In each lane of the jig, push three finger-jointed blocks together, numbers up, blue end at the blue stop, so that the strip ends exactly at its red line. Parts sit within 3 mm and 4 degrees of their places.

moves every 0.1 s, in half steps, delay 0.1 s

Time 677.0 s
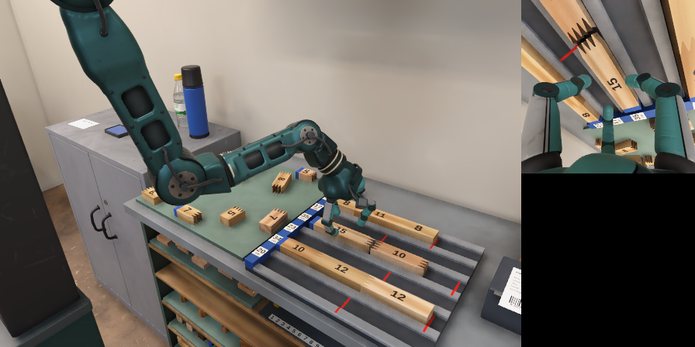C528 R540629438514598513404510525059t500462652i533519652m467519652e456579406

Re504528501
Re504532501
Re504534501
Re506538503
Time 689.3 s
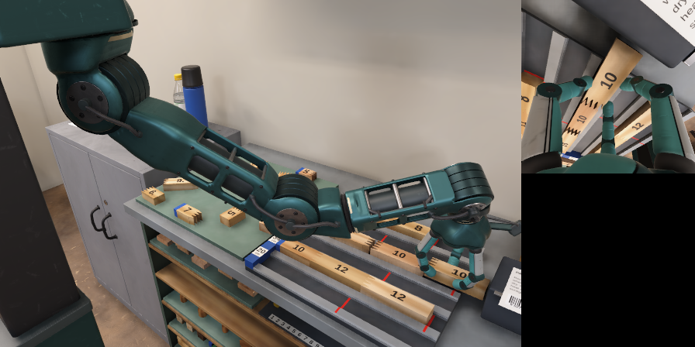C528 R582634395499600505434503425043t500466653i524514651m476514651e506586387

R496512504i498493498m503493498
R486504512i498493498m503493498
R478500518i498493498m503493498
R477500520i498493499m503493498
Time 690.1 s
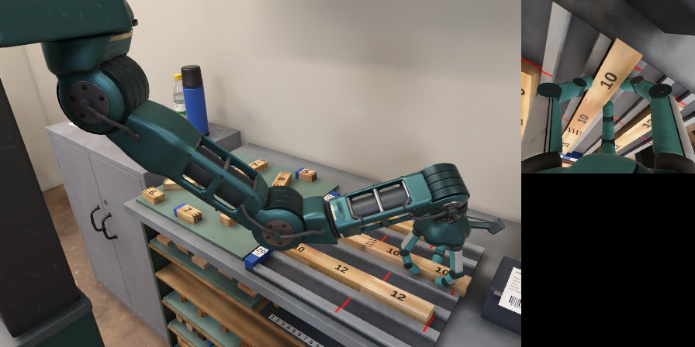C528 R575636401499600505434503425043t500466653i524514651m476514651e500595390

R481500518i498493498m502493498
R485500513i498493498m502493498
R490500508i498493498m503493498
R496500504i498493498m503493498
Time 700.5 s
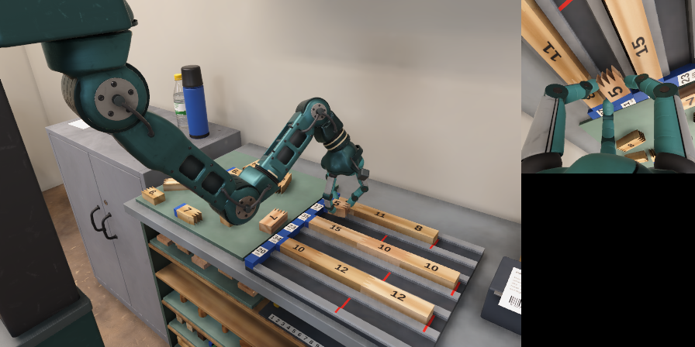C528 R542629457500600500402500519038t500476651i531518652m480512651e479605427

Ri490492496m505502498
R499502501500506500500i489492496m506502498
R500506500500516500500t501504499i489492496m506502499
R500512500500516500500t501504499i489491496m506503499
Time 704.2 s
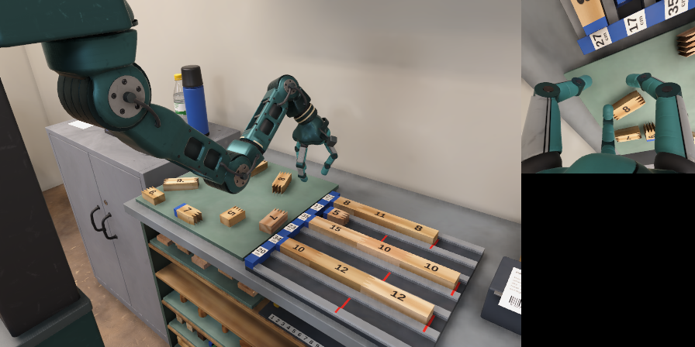C528 R524623495501600500400501500057t500464652i533519653m468519653e471595449

R418500599501476501500
R414502592501478501500
R412502585501478499500
R414506576501480499500
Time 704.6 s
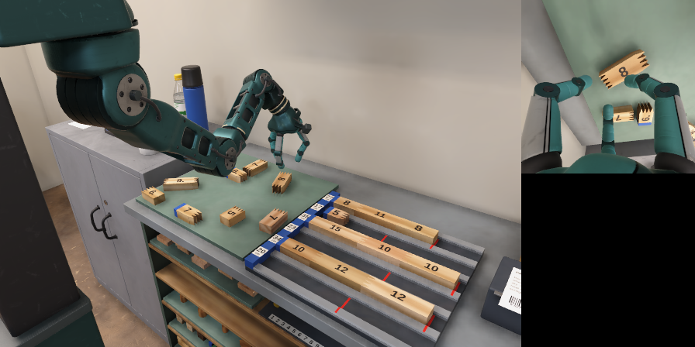C528 R506623515500600500401500484056t500464652i532518653m468518653e463590458

R422512565501482501500
R439520547501486501500
R458528532501492501500
R475524518500496500500
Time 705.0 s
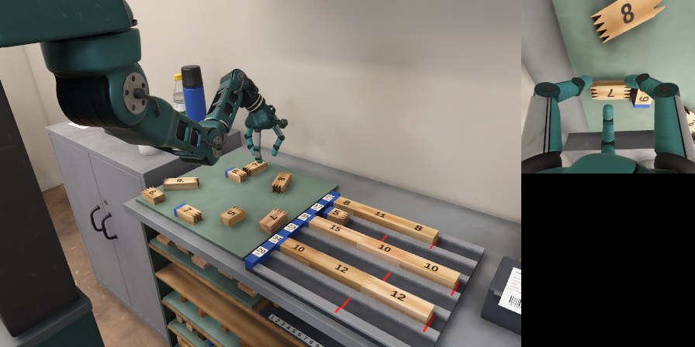C528 R491626527500600500404500472056t500464652i532518653m468518653e456588462

R490512508
hold
hold
hold
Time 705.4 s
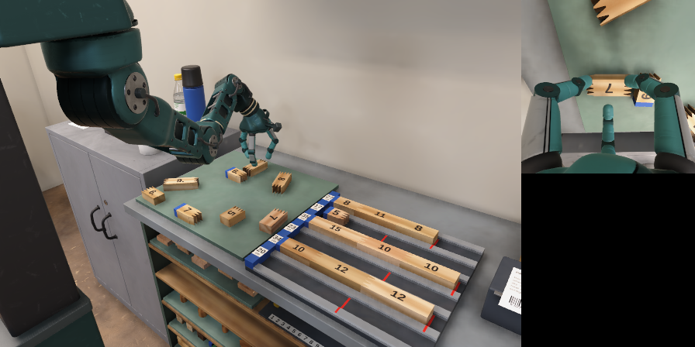C528 R489629529500600500404500471056t500464652i532518653m468518653e455588462

R501510499501500501500t500497500i502501500m498501500
R501518499
R500526497
R500526497
R500524497
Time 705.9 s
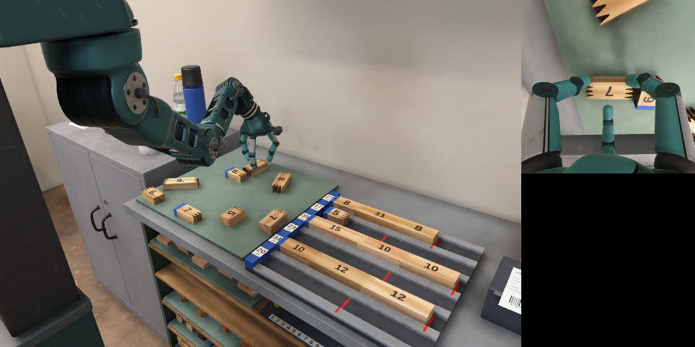C528 R489633529500600500404500471061t500461652i533519653m466519653e455590461

R500516500
hold
hold
hold
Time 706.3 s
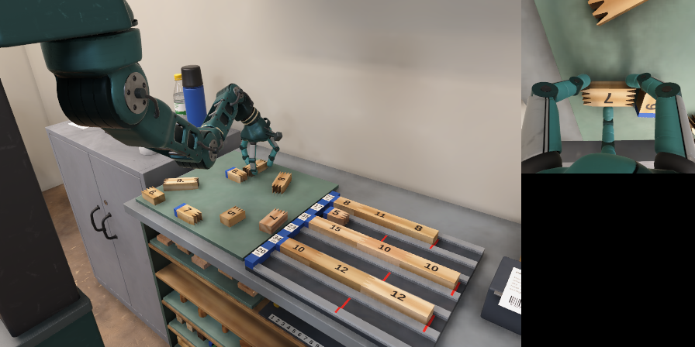C528 R489636529500600500404500471061t500461652i533519653m466520653e455590461

Rt500505500i495497500m505497500
Rt500511500i490494500m510494500
Rt500503499i496498499m504498499
Rt500506498i492495497m508495497
Rt500507497i490494496m512493495
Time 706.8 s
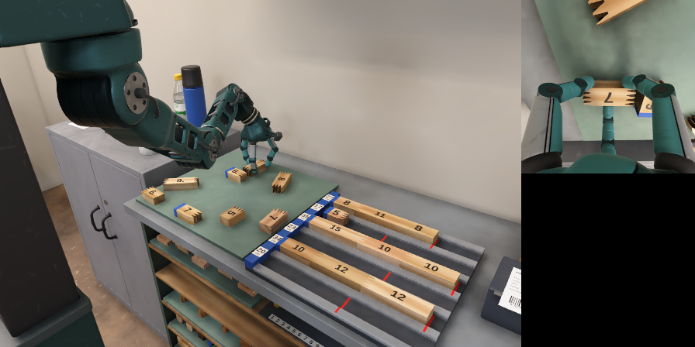C528 R489636529500600500404500471050t500467652i528516652m470517653e455590461

Ri491495497
R500494500
R500482500i495497499m511493497
R500470500
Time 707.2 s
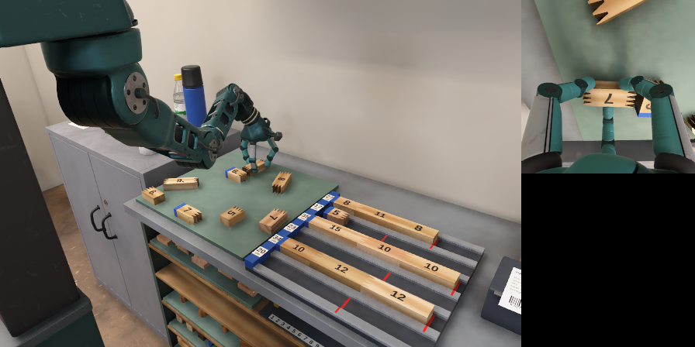C528 R489635529500600500404500471045t500469651i524514651m471517652e455590461

R500464500m511493496
R500466500i494496497
R500474500
R500486500
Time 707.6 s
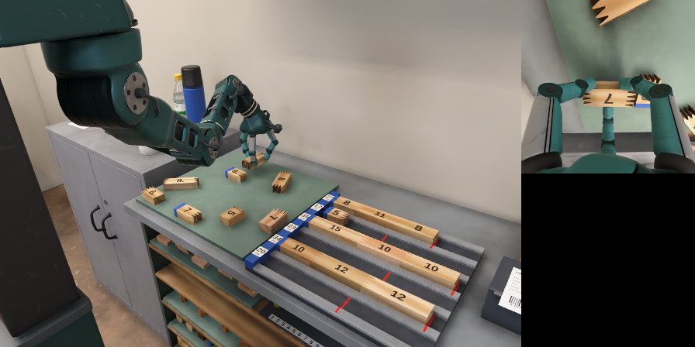C528 R489628529500600501404500471044t500470651i524514651m471517652e455588462

R500494500
hold
hold
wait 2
Re500494497
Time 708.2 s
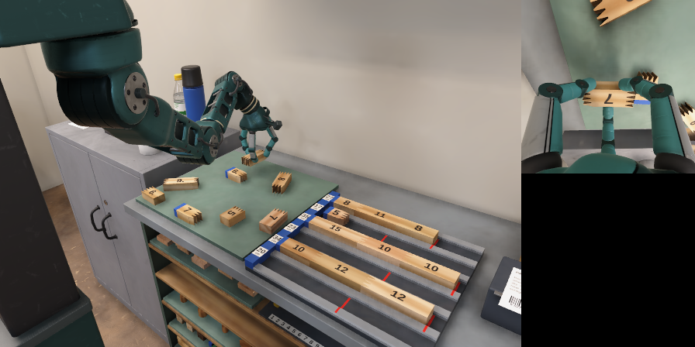C528 R489627529500600500404500471044t500471651i523513651m471517652e455588462

Re500486494
R500502500e498480493
Re498476493
Re498472493
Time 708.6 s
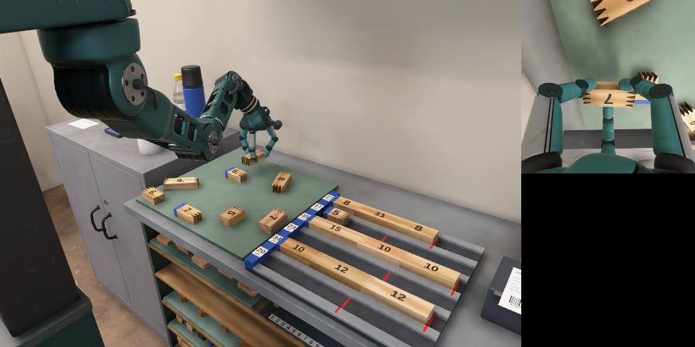C528 R489627529500600500404500471044t500471651i523513651m471517652e455584462

Re498470493
Re498470493
Re498468493
Re500466494
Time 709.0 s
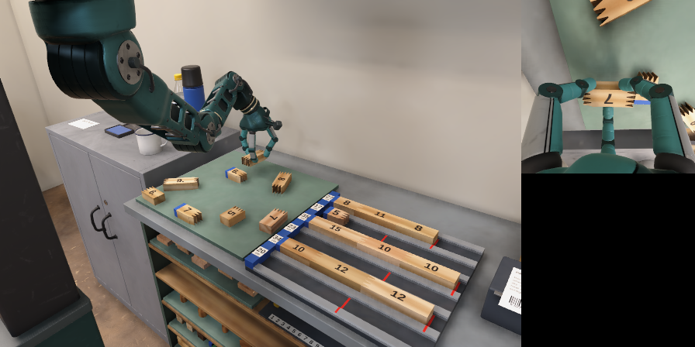C528 R489627529500600500404500471044t500471651i523513651m471517652e455577460

R501498499e500470494
Re498476496
hold
hold
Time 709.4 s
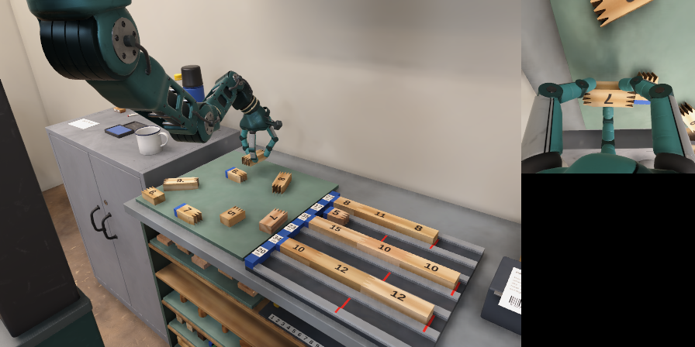C528 R489627529500600500404500471044t500471651i523513651m471517652e455572460

hold
hold
R521486486500508500500
R545476471500520500500
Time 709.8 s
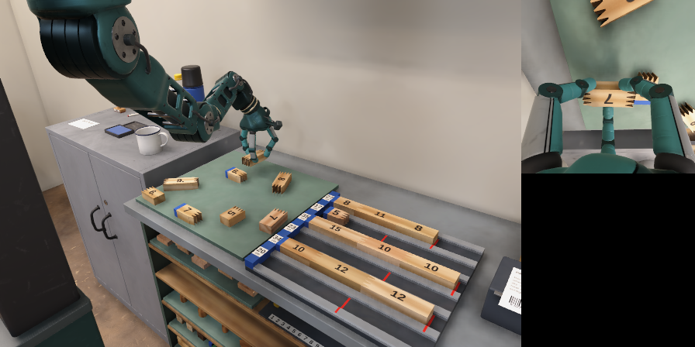C528 R491626528500600500404500473044t500471651i523513651m471517652e455573459

R574478451500532500500
R592486438500540500500
R600494426500546500500
R598498419500548500500
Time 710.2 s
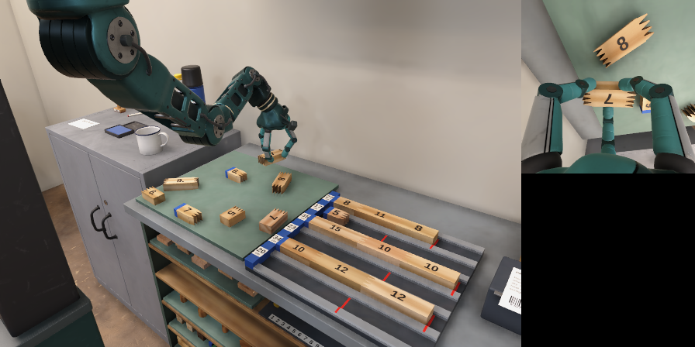C528 R508623516500600501400500500044t500471651i523513651m471517652e464574456

R592500411500548500500
R588500407500548500500
R583498403499550499500
R579498399497550500500
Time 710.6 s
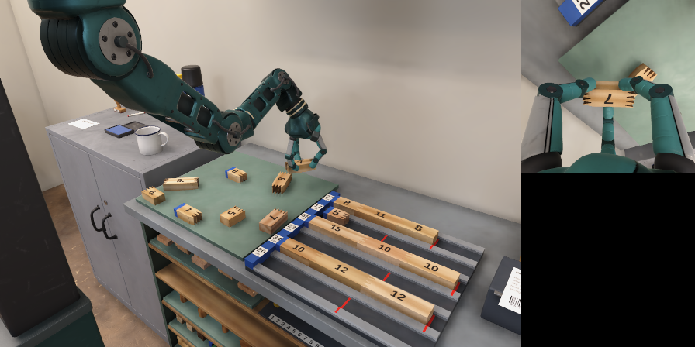C528 R527623497500600501406500534044t500471651i523513651m471517652e473576448

R573500396499550501500
R568500392500552500500
R561500388500552500500
R554500384499552499500
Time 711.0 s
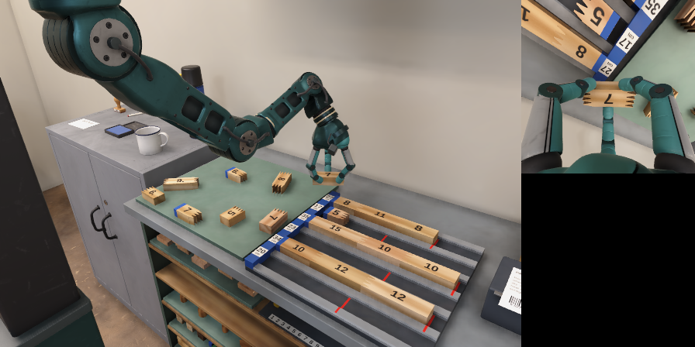C528 R541623474500600501425499566044t500471651i523513651m471517652e481577440

R547500383499552499500
R541504386499552501500
R532510397499546501500
R523516413500540500500
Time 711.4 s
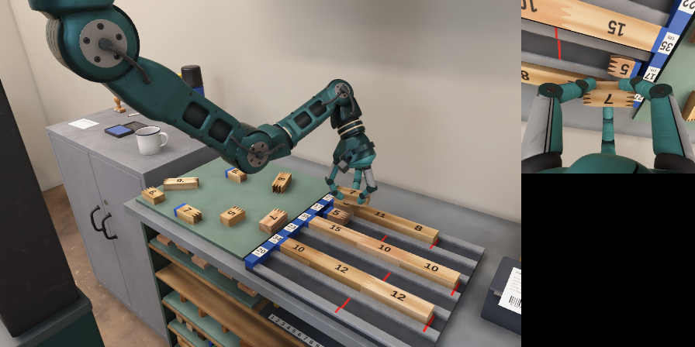C528 R550624451500600501454499589043t500471651i523513651m471517652e488578430

R514524437499528499500
R508528461499518499500
R502520483
R500508494500504500500
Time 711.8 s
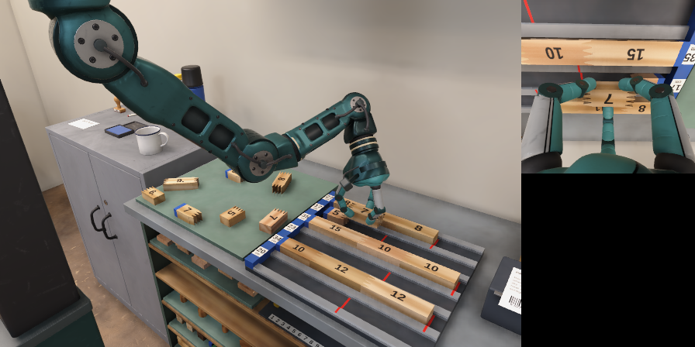C528 R552629441501600501468500595043t500471651i523513651m471517652e489580425

R500500500
hold
hold
hold
R500510500500496500500
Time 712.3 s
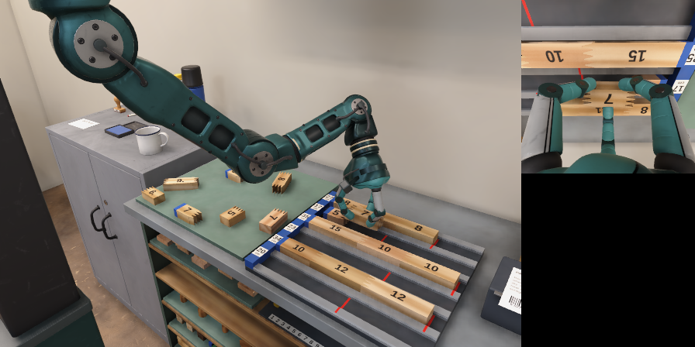C528 R552629441501600501468499595043t500471651i523513651m471517652e489580425

R499520499500492500500
R499526499
R500526500
R500520500
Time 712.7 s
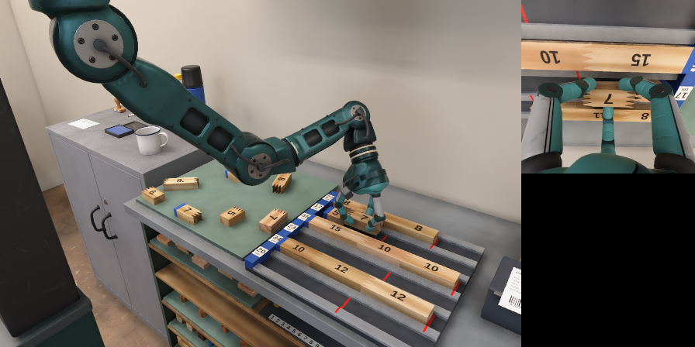C528 R552634441500600501465499594043t500471651i523513651m471517652e488581425

R500514500
R500508500
hold
hold
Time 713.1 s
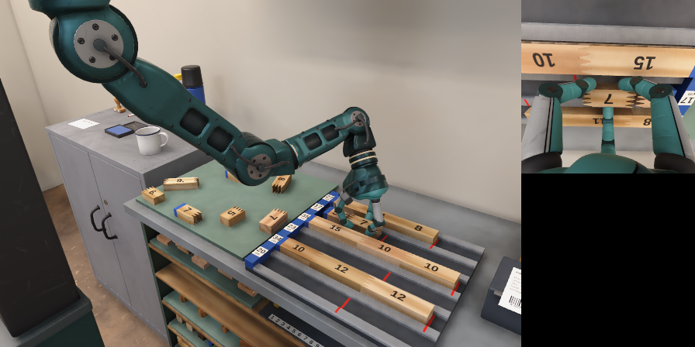C528 R552636441501600501465499594043t500471651i523513651m471517652e488581425

hold
Rt500503500i496497499m510494497
Rt500499500i501500500m506497498
Rt500495502i506503502m500500499
Rt500493501i508504501m498501500
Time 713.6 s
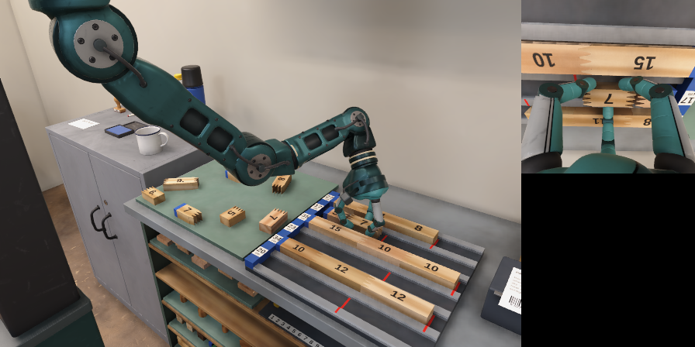C528 R552636441501600501465499594045t500470651i524514651m470517652e488581425

Rt500494501i508505501
hold
R499482501i502501500
R494454503500498500500
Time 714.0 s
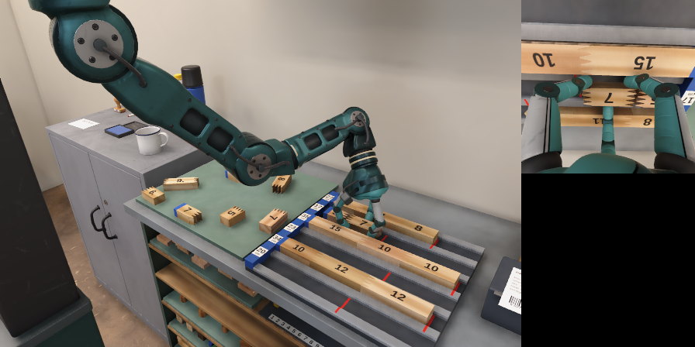C528 R552635441501600501465499594056t500463652i532518652m469518652e488581425

R473440518499484501500i499500500
R435444541499462501500
R402462557499446504500
R384482559499438504500
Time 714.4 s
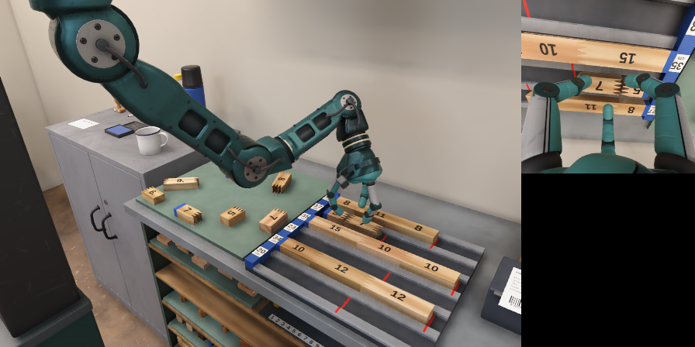C528 R543624446500600501449500586056t500463652i532518652m469518652e480586426

R377494555499432504500
R373500547500430503500
R373500539502430504500
R373502530500430506500
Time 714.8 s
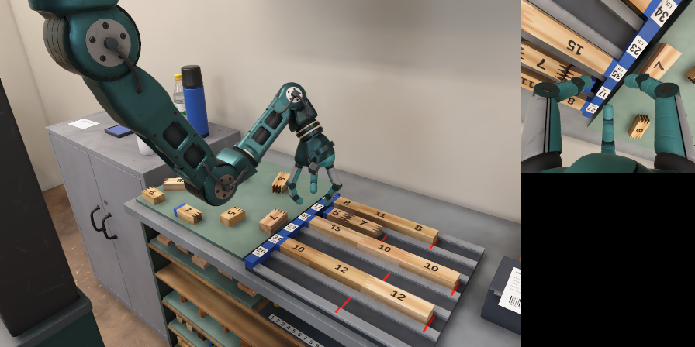C528 R518623457498600499415499552056t500463652i532518652m469518652e461596423

R371500520500430506500
R370502512503430506500
R378506503503434506500
R392512494503440506500
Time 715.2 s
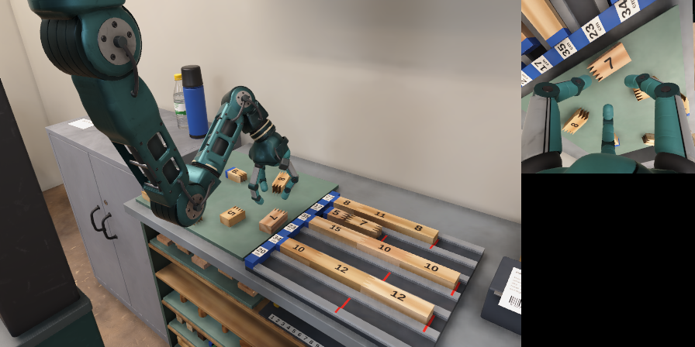C528 R491623461496600499400496505056t500463652i532518652m469518652e446601413

R416520491503454506500
R444530493502470504500
R470530497500482503500
hold
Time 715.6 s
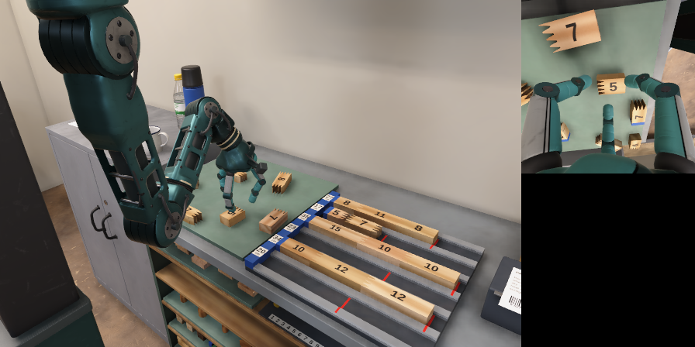C528 R475627459495600498403494475056t500463652i532518652m469518652e440603404

hold
R500500500
hold
R500506500t500498500i502501500m497501500
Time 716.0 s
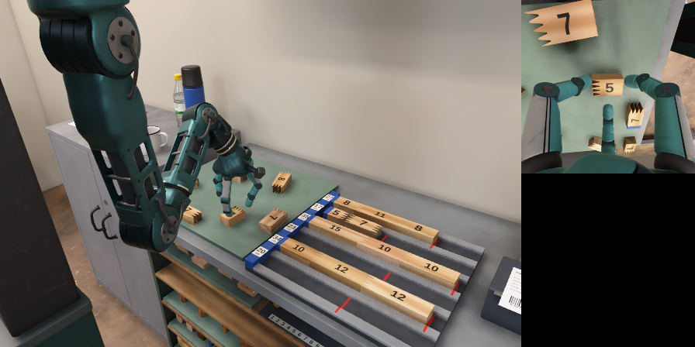C528 R475629460494600498404494473056t500463652i532518652m469518652e440603403

R500516500
R500524500t500498500
R500528500
R499526499
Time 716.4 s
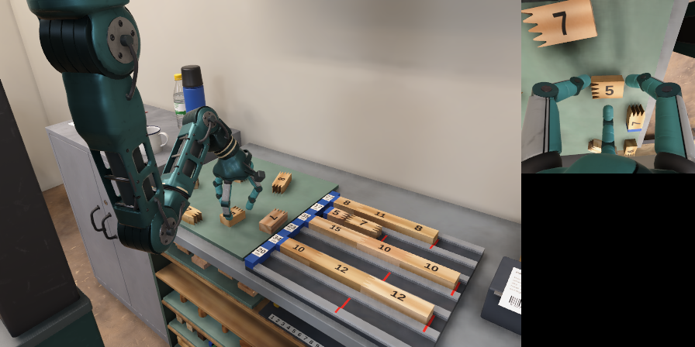C528 R475632460494600498404494473061t500461652i533519652m466519652e439603401

R500520500
R500512500
hold
hold
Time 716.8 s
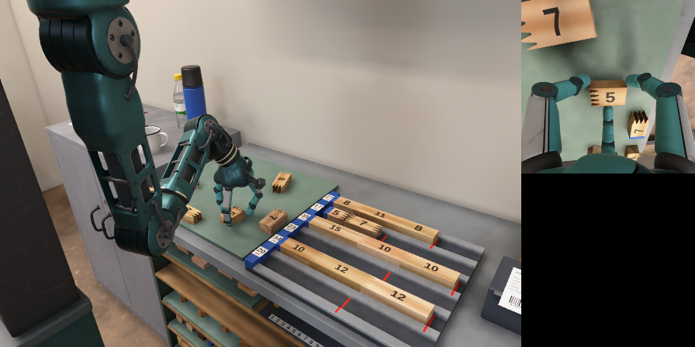C528 R474636459494600498404494473061t500461652i533519652m466520652e438604400

hold
Rt500506500i497498500m499501500
hold
Ri497498500
Ri497498500
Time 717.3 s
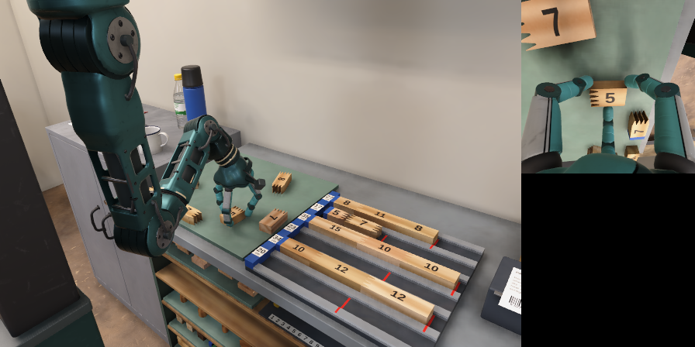C528 R474636459494600498404494473056t500467652i531518652m465520652e438604400

hold
hold
hold
hold
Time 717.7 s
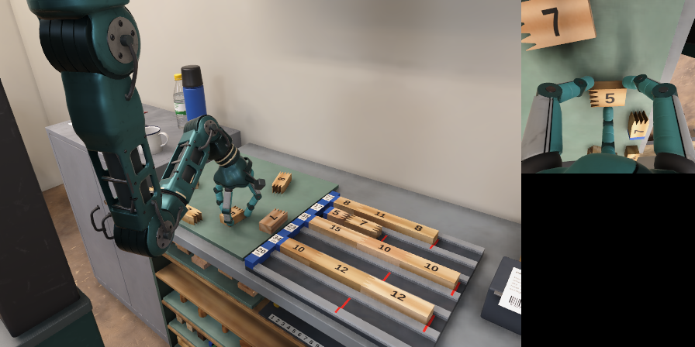C528 R474636459494600498404494473054t500467652i529517652m465520652e438604400

hold
Rt500505500i496498500m505497500
Rm509495500
Rt500505500m510494500
Rt500501500m501499500
Rt500504498i494496498m504497498
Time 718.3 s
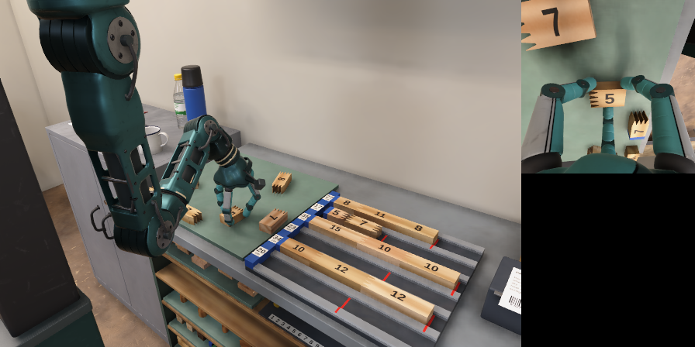C528 R474636459494600498404494473046t500471653i526515652m470517653e438604400

Rt500508497i490494496m509495496
R500484503501500501500i490494496m511494496
R503452506503500500500t500508498i491495497m512493497
R523428516513516495500m512493496
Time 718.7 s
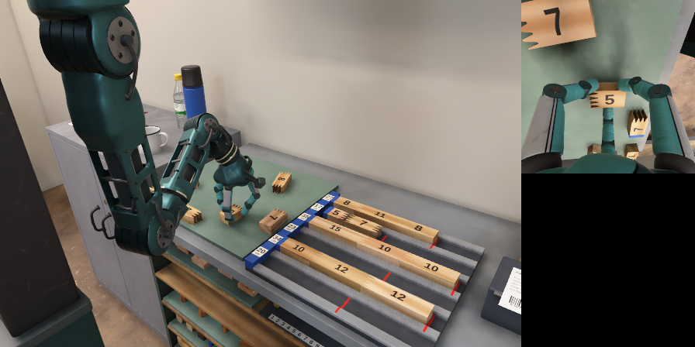C528 R475632460494600499404494473040t500476651i521512651m469518652e439603401

R555422531522542490500
R583432543532564489500
R597446548539576490500
R603460545545578489500
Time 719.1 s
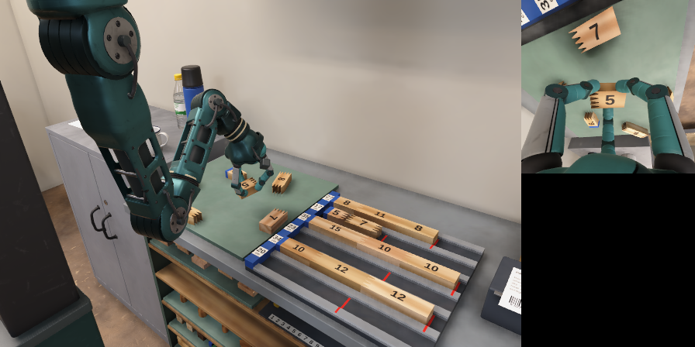C528 R490618468505598521401502513038t500477651i519511650m468518653e445602412

R604464543548578492500
R602466536551576495500
R600470529552576499500
R597476521552576502500
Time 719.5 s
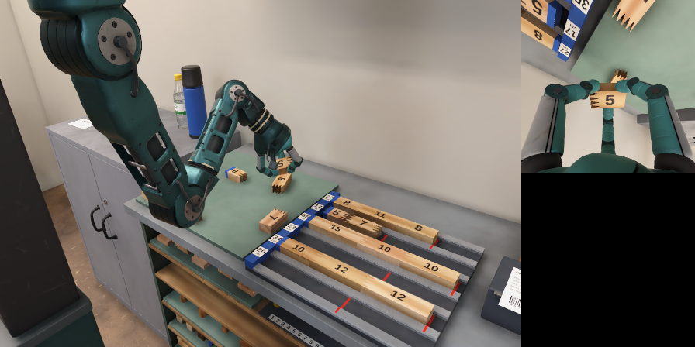C528 R512610477527585545422491563038t500477651i519511650m468518653e453599418

R594478515553576507500
R592482508554576512500
R591484504556574516500
R589488497555572520500
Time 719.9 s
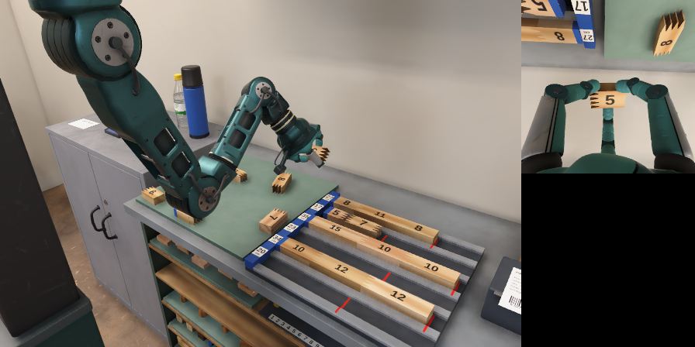C528 R532606479548568555466457584038t500477651i519511650m468518653e461596422

R586490492554572524500
R582494488554572527500
R580496483552570529500
R578498479552568531500
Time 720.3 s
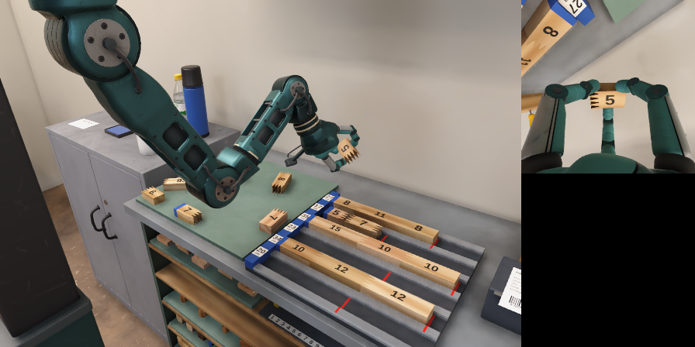C528 R550605477564559550517426565038t500477651i519511650m468518653e472591424

R578498476551568533500
R572500471550570534500
R568502464549570539500
R560506457546570542500
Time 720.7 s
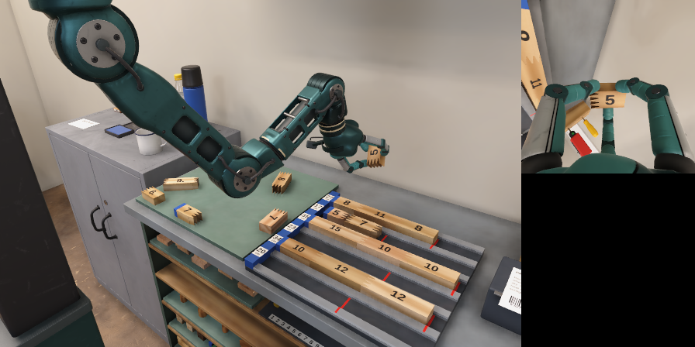C528 R565605471571560537558421517038t500477651i519511650m468518653e483585423

R556510451542570543500
R547514445536572546500
R535518440531572550500
R522524437525572553500
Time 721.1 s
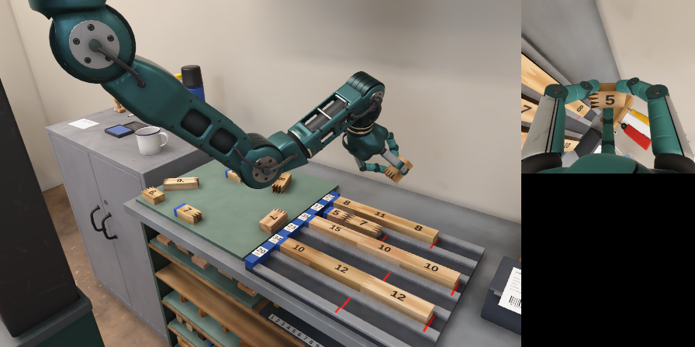C528 R575608459563575520575446462038t500477651i519511650m468518653e494578419

R509530430518570554500
R498534428513570557500
R485540427508570559500
R478546432503564557500
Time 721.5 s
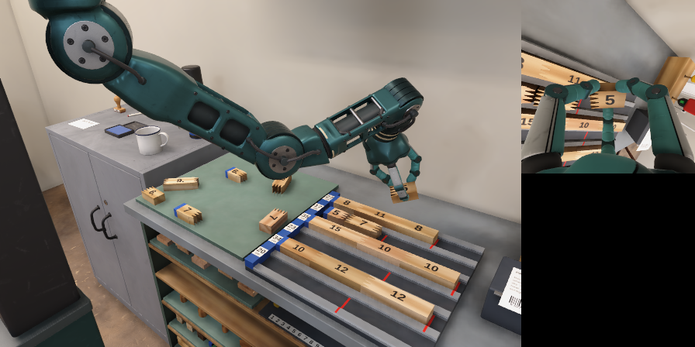C528 R574616444533594503560481422038t500477651i519511650m468518653e503570413

R479550437498558550500
R484552453496546537500
R486552468497532524500
R491540483498516514500
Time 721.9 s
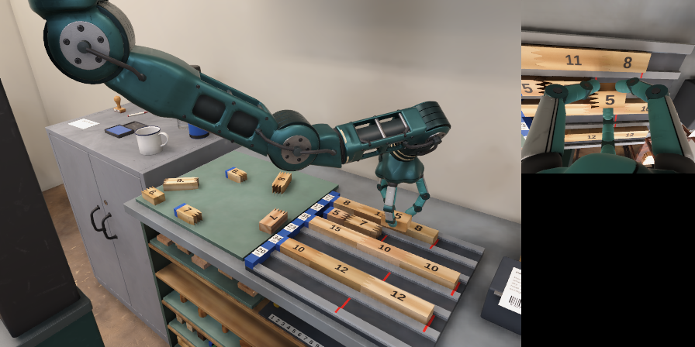C528 R570627434505600495534494406038t500477651i519511650m468518653e508565409

R495520493
hold
R500500500500500500500
hold
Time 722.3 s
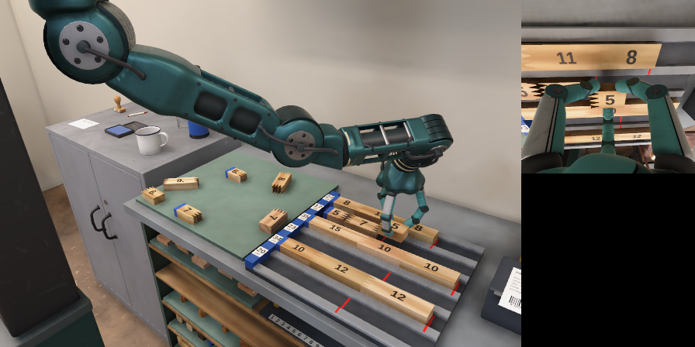C528 R569629433502600494532494405038t500477651i519511650m468518653e509563408

hold
hold
R500510500
R500520500e504486501
R501524501
